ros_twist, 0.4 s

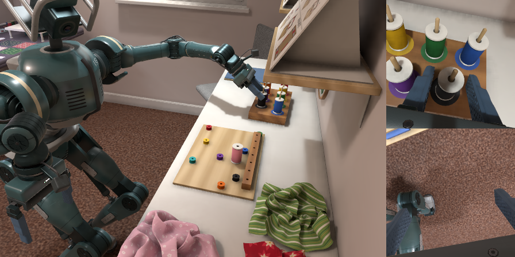R 336 -423 59, 0 0 -100, 0 -100 0, 110. L 636 364 83, 77 2 -64, 3 -100 0, 43. Base. Camera 793 -769 571, -31 81 -50, 93 37 3

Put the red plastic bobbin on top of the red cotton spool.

right_twist: {linear: {x: 0.000, y: 0.000, z: 0.000}, angular: {x: 0.00, y: 0.00, z: 0.00}}
right_gripper: {position: 0.110}
left_twist: {linear: {x: -0.109, y: -0.037, z: 0.091}, angular: {x: -0.01, y: 0.02, z: 0.02}}
left_gripper: {position: 0.030}
cmd_vel: {linear: {x: 0.000, y: 0.000}, angular: {z: 0.000}}
